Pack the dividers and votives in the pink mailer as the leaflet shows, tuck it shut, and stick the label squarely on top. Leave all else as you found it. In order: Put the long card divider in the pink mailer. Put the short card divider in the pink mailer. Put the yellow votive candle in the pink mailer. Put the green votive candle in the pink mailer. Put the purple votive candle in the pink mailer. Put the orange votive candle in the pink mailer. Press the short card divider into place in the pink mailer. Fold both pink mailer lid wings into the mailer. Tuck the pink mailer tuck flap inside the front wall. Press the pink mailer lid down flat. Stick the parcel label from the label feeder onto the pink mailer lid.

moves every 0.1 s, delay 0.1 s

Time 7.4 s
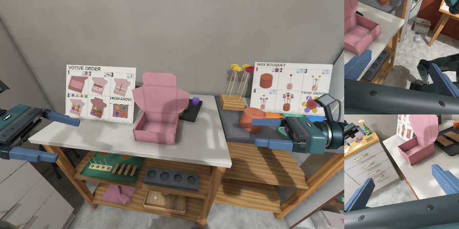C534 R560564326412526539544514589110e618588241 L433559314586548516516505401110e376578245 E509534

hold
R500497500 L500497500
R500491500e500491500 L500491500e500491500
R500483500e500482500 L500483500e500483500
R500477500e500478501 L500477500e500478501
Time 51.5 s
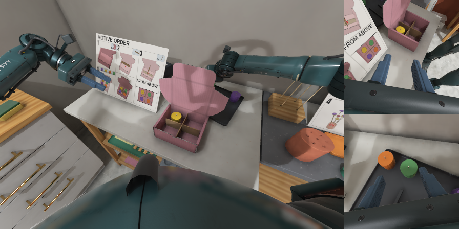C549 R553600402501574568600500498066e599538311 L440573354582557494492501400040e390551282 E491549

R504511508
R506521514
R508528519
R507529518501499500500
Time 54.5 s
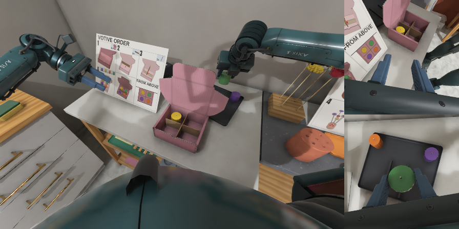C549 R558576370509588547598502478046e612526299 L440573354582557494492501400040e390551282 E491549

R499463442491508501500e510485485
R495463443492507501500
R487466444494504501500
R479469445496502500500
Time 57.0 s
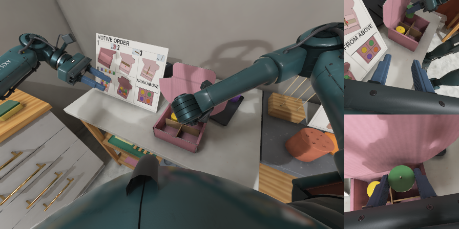C549 R525598341529573561590500457046e577529321 L440573354582557494492501400040e390551282 E491549

hold
R499509500
R499519501
R499528501
R499532500
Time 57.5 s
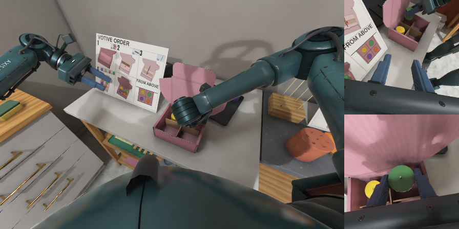C549 R525604342529573561590500457046e575534321 L440573354582557494492501400040e390551282 E491549

R500530499e493515502
R500525500
R500517500
R500511499
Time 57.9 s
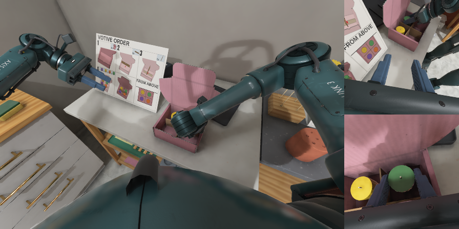C549 R525616341530573561590500457046e573540322 L440573354582557494492501400040e390551282 E491549

hold
hold
hold
R500503500499500501510
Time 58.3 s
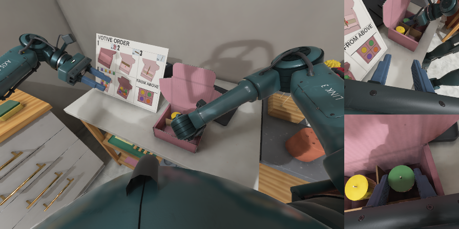C549 R525618341530573562590500457047e572541322 L440573354582557494492501400040e390551282 E491549

R500503500499500501505
R500501500500500500500
hold
R500495500
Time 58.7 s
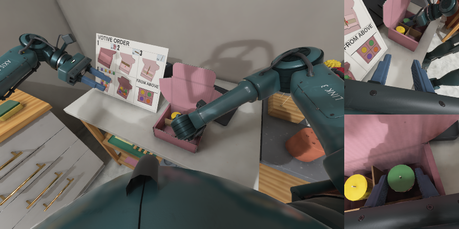C549 R525618341530573561590500457051e572541322 L440573354582557494492501400040e390551282 E491549

R500489500
R500477500
R501463499
R504452496498499501515e515467495
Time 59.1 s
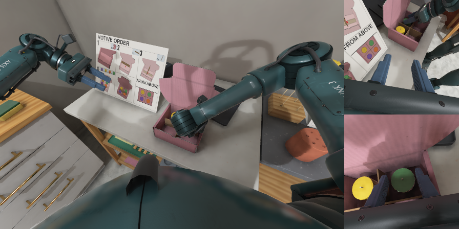C549 R525606341529574561590500457051e575536321 L440573354582557494492501400040e390551282 E491549

R508445493496499501500
R511441490495499502500
R513439488494498502500
R514437487494498502500
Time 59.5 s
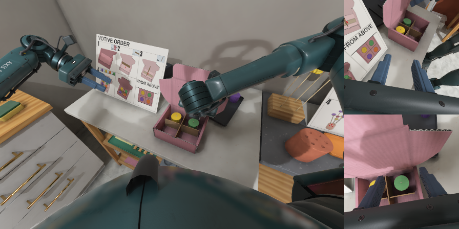C549 R529584337525578557591500460066e587521316 L440574354582557494492501400040e390551282 E491549

R514437486494498502500e529469475
R515440488493498502500e528473473
R516444492492498502500e527481474
R522457506490497503500e528494476
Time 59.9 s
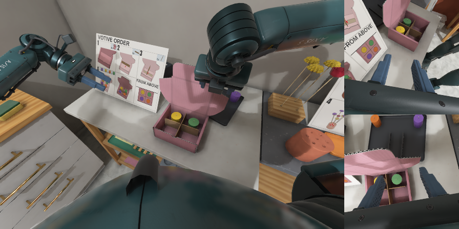C549 R535557332520585549593499463066e599509305 L440573354582557494492501400040e390551282 E491549

R529477525487496505500
R535498540490495504500
R537515545498494501500
R536528543504494499500
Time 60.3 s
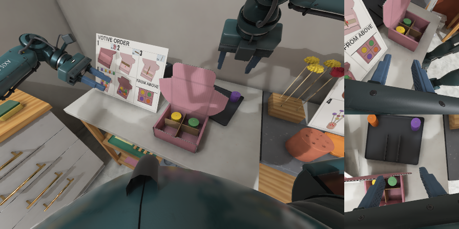C549 R551555349512591541596500472066e611516297 L440573354582557494492501400040e389551282 E491549

R535539539505496499500
R534546537505497499500
R533549536506497498500e512521490
R533549535506497498500e509516491
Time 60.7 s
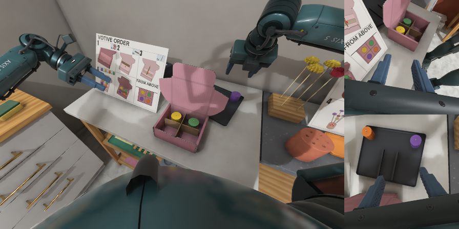C549 R564572363511588547597500476066e618526292 L440573354582557494492501400040e389551282 E491549

R533549534505497499500
R533549534505497499500
R533548534506497499500
R528541529505497499500
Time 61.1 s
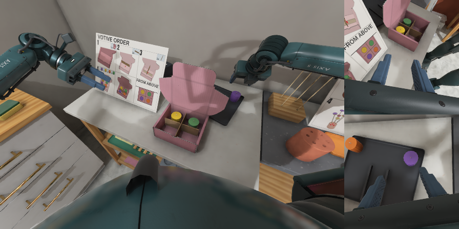C549 R579592378511584553598501480066e619533291 L440573354582557494492501400040e389551282 E491549

R520530521503498499500
R511518513502499499500
hold
R500502501
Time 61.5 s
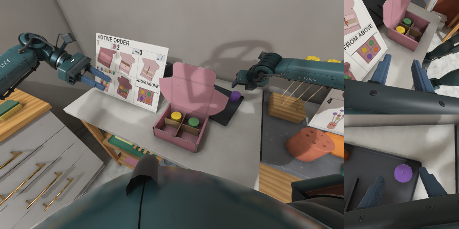C549 R585601384511582556598500481066e619536292 L440573354582557494492501400040e389551282 E491549

hold
hold
R499507502
R499514504
R500522506
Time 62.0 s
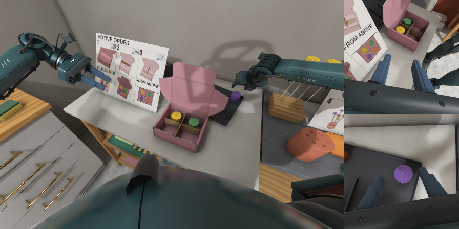C549 R585603384511582556598500482066e618537294 L440573354582557494492501400040e390551282 E491549

R500526507e492504510
R500525507e492505509
R501520505e494506507
R501515503
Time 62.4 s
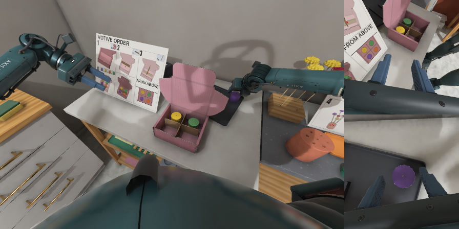C549 R585614387511582556598500481066e614540297 L440573354582557494492501400040e390551282 E491549

R500509502
R499504501
hold
hold
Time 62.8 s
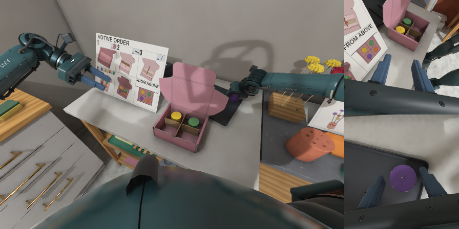C549 R585617388511582556598500481066e614540298 L440573354582557494492501400040e390551282 E491549

R501500500500500500476
hold
hold
hold
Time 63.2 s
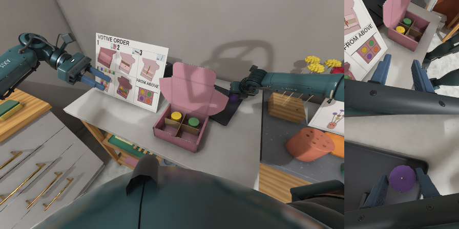C549 R585617388511582556598500482047e614540298 L440573354582557494492501400040e390551282 E491549

R500500500500500500492
hold
hold
R500500500500500500504
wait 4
R500492500
R499482499
R497468496
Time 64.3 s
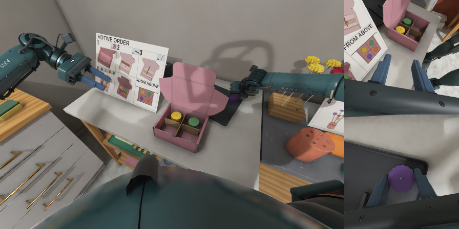C549 R585614388511582556598500481046e614539297 L440573354582557494492501400040e389551282 E491549

R494459491499500500500
R487455480497502501500
R478456468496503501500
R473457460495503501500e508484488
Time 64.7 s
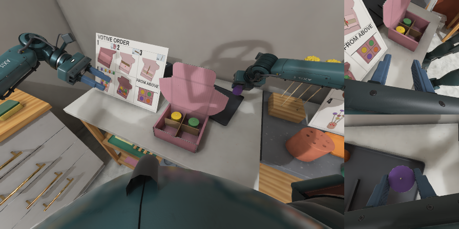C549 R581597382511584554598501480046e619534292 L440573354582557494492501400040e389551282 E491549

R472457457494504501500
R472457456493504501500
R472457456493504502500
R471457456494504502500
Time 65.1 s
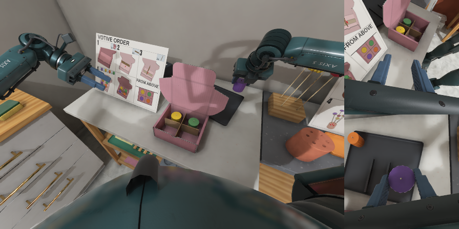C549 R569578363512588546597500475046e620528289 L440573354582557494492501400040e390551282 E491549

R471458457494504501500
R471460456494504501500e490478508
R471465456495504501500e489476508
R472484456500504499500
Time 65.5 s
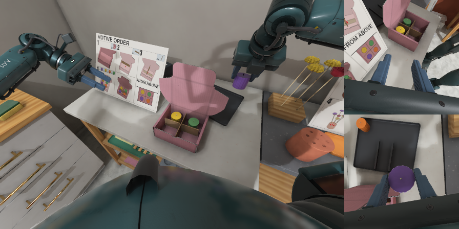C549 R556560344512591539595501469046e617519292 L440573354582557494492501400040e390551282 E491549

R471507460504505498500
R462526477505504498500
R452536494504503498500
R447540502504503499500e443499545
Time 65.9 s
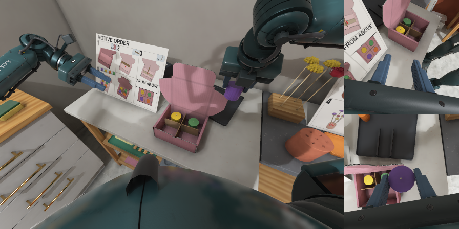C549 R539567331518588543593499463046e603516304 L440573354582557494492501400040e389551282 E491549

R447540504504502499500
R447540504504502499500
R446540504505502499500
R446540504505502499500
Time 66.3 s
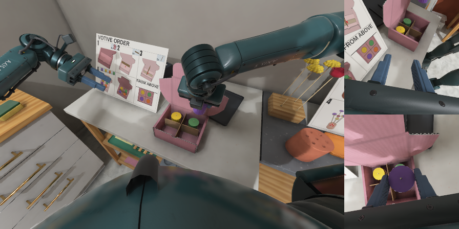C549 R516585333522585548591499459046e575521320 L440573354582557494492501400040e389551282 E491549

R449538504504502499500e436520513
R461530503503501500500e452517506
R473520502503501500500
R487510501
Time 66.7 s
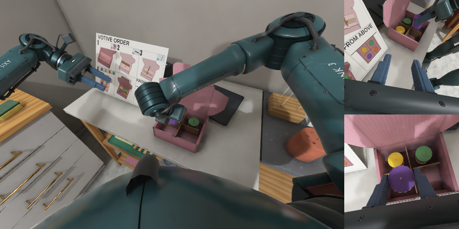C549 R500597334525582551590499457046e554529323 L440573354582557494492501400040e390551282 E491549

hold
hold
hold
R499508501
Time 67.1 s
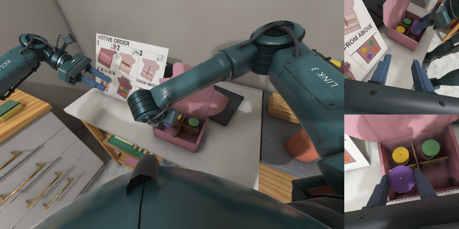C549 R498599334525582552590500457046e553529324 L440573354582557494492501400040e389551282 E491549

R499518501
R499527500
R500532500
R500531500
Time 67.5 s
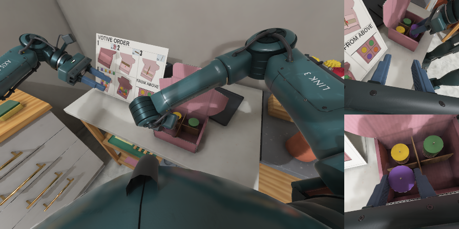C549 R497609334525582552590500457046e551536324 L440573354582557494492501400040e390551282 E491549

R500526500
R499518500
R500510500
R500504500
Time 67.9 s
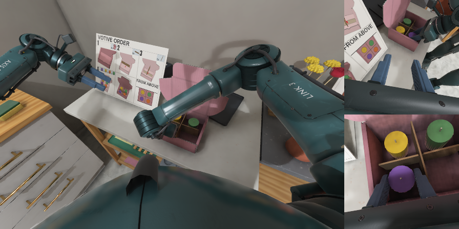C549 R497617334525582552590500457046e549541323 L440573354582557494492501400040e390551282 E491549

hold
hold
R500502499499500500510
R500502499499500501505
hold
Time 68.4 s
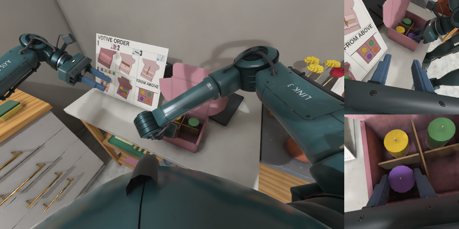C549 R497618334525582551590499457053e550541323 L440573354582557494492501400040e390551282 E491549

hold
R500495500
R500488500
R501476501
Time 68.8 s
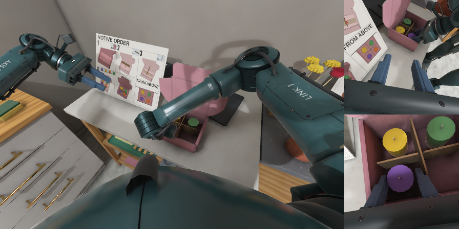C549 R497616334524582551590500457051e550540324 L440573354582557494492501400040e390551282 E491549

R502462502e507474501 Le500500500
R506450505500500500515
R511443509499500500500
R516439513498499500500
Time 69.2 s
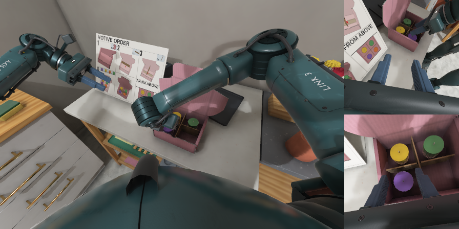C549 R499599336524582551590501457060e557527323 L440573354582557494492501400040e390551282 E491549

R518438515497499500500
R519437516497499500500
R520437517498499501500
R520437517498498501500e527471485
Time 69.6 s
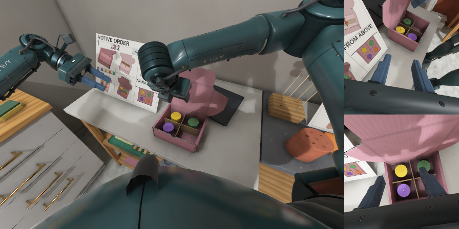C549 R507571342522585548591500459066e571514319 L440573354582557494492501400040e390551282 E491549

R520439518497498501500e523472484
R522455526494496502500e524478484
R526481540489491504500e527496489
R527507550491487504500
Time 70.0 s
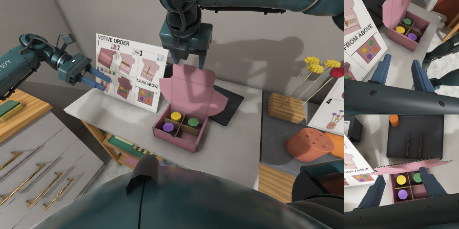C549 R516549353516589543593500464066e582506313 L440573354582557494492501400040e390551282 E491549

R524528553498487502500
R519539552504488499500
R517544551506488499500
R517546551506489499500
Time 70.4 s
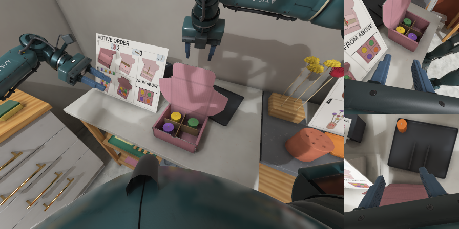C549 R526561375507590542598501482066e588517315 L440573354582557494492501400040e390551282 E491549

R518547551506489499500
R517547550506488500500
R517546549506488500500
R517546549506489499500
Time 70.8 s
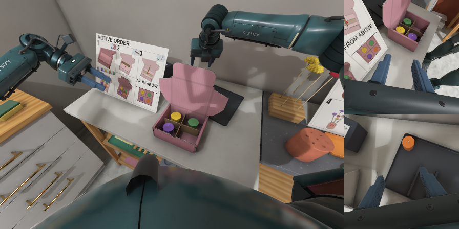C549 R535583400498586550600502501066e587529317 L440573354582557494492501400040e390551282 E491549

R516546550506489499500
R513540543505490500500
R509530531504493500500
R504518518503495500500
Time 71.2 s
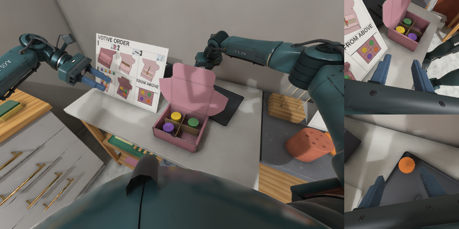C549 R542600418492583555599500514066e578541320 L440573354582557494492501400040e389551282 E491549

R500508507
hold
hold
hold
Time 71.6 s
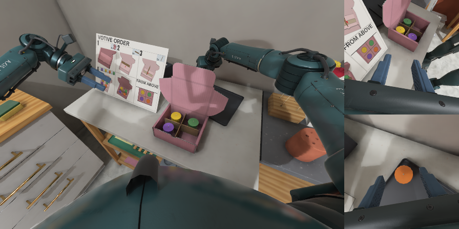C549 R543602420490582556599500516066e577543321 L440573354582557494492501400040e390551282 E491549

hold
hold
R499501500
hold
R499500500
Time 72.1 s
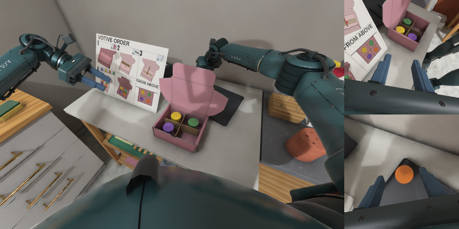C549 R542602419490582556599500516066e577543321 L440573354582557494492501400040e390551282 E491549

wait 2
R500507501
R499514503
R499522505500501500500
R499525506
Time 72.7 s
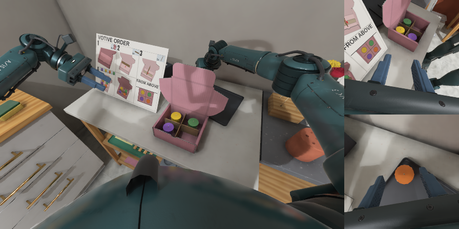C549 R542606420491582556599500516066e573546321 L440573354582557494492501400040e390551282 E491549

R500525505
R500521505
R499515504
R499509502
